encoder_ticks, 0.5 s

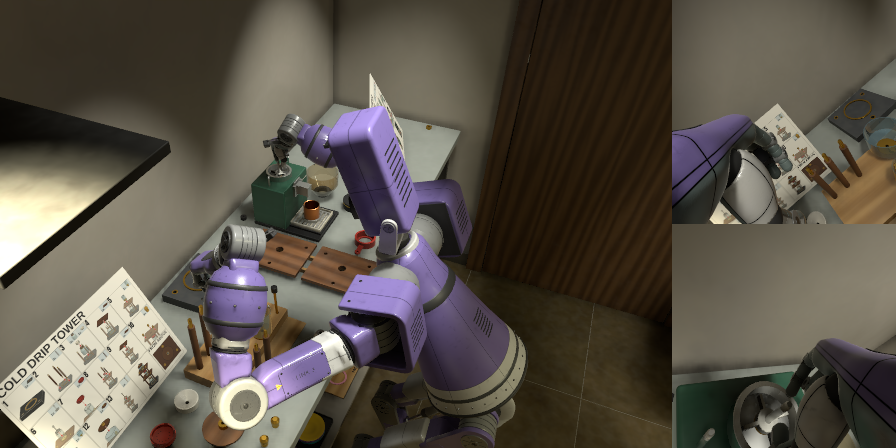R joints 98 47 -39 66 32 -88 46, 653 -463 207, 0 0 -100, 71 -70 0, 20, tips 17 22 107, 17 69 108, 7 44 67, -10 42 59. L joints 108 59 -24 125 85 -115 44, 418 250 385, 0 0 -100, -99 15 0, 43, tips 15 -18 124, 24 -75 126, 6 -76 125, -10 -40 66. Torso joints 368. Base. Camera -170 977 1313, 30 -71 -64, -92 -40 1
3166,2579,1600,2804,2414,1049,2573,20,17,22,107,17,69,108,7,44,67,-10,42,59,3274,2722,1776,3469,3011,738,2551,43,15,-18,124,24,-75,126,6,-76,125,-10,-40,66,368,0,0,2048

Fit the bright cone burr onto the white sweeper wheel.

3231,2567,1602,2783,2413,1004,2540,17,17,24,107,16,69,108,7,44,73,-10,40,66,3274,2722,1776,3469,3011,738,2551,42,15,-19,124,24,-75,126,6,-76,125,-10,-40,66,368,0,0,2048
